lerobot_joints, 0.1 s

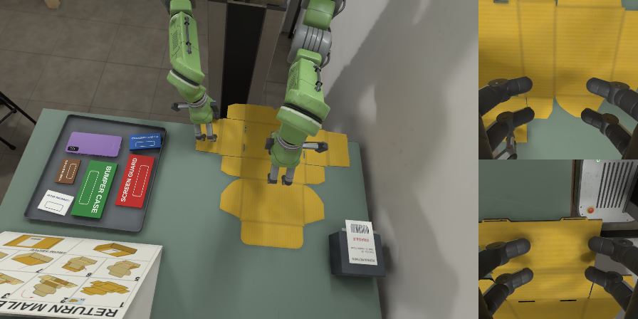R joints -12 -52 75 71 51 -112 -131, 345 -79 12, -1 25 -97, -100 0 1, 56, tips 18 -35 135, 18 37 136, -18 37 137, -18 -36 136. L joints -12 0 63 54 102 165 -65, 520 118 154, -2 5 -100, 100 -1 -2, 53, tips 18 36 138, 18 -34 136, -18 -34 136, -18 34 136. Torso joints 747. Base. Camera 813 -29 808, -41 6 -91, -7 99 10
{"right_j1.pos": -11.6, "right_j2.pos": -52.4, "right_j3.pos": 75.4, "right_j4.pos": 71.0, "right_j5.pos": 50.9, "right_j6.pos": -111.5, "right_j7.pos": -131.5, "right_grip.pos": 44, "right_thumb_x.pos": 18.4, "right_thumb_y.pos": -34.6, "right_thumb_z.pos": 135.1, "right_index_x.pos": 18.4, "right_index_y.pos": 37.5, "right_index_z.pos": 135.8, "right_middle_x.pos": -18.4, "right_middle_y.pos": 36.7, "right_middle_z.pos": 136.8, "right_ring_x.pos": -18.4, "right_ring_y.pos": -36.1, "right_ring_z.pos": 136.4, "left_j1.pos": -11.6, "left_j2.pos": -0.1, "left_j3.pos": 62.9, "left_j4.pos": 53.9, "left_j5.pos": 101.9, "left_j6.pos": 165.2, "left_j7.pos": -65.4, "left_grip.pos": 42, "left_thumb_x.pos": 18.4, "left_thumb_y.pos": 35.5, "left_thumb_z.pos": 137.7, "left_index_x.pos": 18.4, "left_index_y.pos": -33.6, "left_index_z.pos": 136.1, "left_middle_x.pos": -18.4, "left_middle_y.pos": -33.6, "left_middle_z.pos": 136.1, "left_ring_x.pos": -18.4, "left_ring_y.pos": 33.6, "left_ring_z.pos": 136.4, "t1.pos": 747.4, "forward.pos": 0.0, "left.pos": 0.0, "turn_left.pos": 0.0}

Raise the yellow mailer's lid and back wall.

{"right_j1.pos": -11.2, "right_j2.pos": -52.3, "right_j3.pos": 74.4, "right_j4.pos": 70.7, "right_j5.pos": 50.8, "right_j6.pos": -110.6, "right_j7.pos": -132.4, "right_grip.pos": 47, "right_thumb_x.pos": 18.4, "right_thumb_y.pos": -37.7, "right_thumb_z.pos": 138.0, "right_index_x.pos": 18.4, "right_index_y.pos": 36.7, "right_index_z.pos": 136.8, "right_middle_x.pos": -18.4, "right_middle_y.pos": 36.7, "right_middle_z.pos": 136.8, "right_ring_x.pos": -18.4, "right_ring_y.pos": -36.2, "right_ring_z.pos": 136.4, "left_j1.pos": -16.2, "left_j2.pos": 9.0, "left_j3.pos": 57.8, "left_j4.pos": 51.2, "left_j5.pos": 104.3, "left_j6.pos": 165.3, "left_j7.pos": -59.8, "left_grip.pos": 45, "left_thumb_x.pos": 18.4, "left_thumb_y.pos": 36.6, "left_thumb_z.pos": 137.0, "left_index_x.pos": 18.4, "left_index_y.pos": -36.3, "left_index_z.pos": 136.5, "left_middle_x.pos": -18.4, "left_middle_y.pos": -36.3, "left_middle_z.pos": 136.5, "left_ring_x.pos": -18.4, "left_ring_y.pos": 36.2, "left_ring_z.pos": 137.0, "t1.pos": 746.7, "forward.pos": 0.1, "left.pos": -0.1, "turn_left.pos": 0.0}
